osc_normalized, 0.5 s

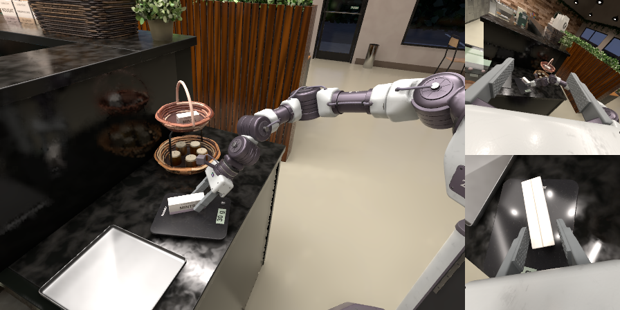R 607 -442 33, 67 -5 -74, -8 -100 0, 50. L 388 42 552, 48 -87 -7, -85 -49 18, 104. Camera 717 146 604, -30 -78 -55, -94 35 3

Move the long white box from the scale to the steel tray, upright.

[0.000, -0.001, -0.005, -0.013, 0.003, 0.000, 0.40, -0.003, 0.001, 0.002, 0.000, 0.000, 0.000, -1.00]
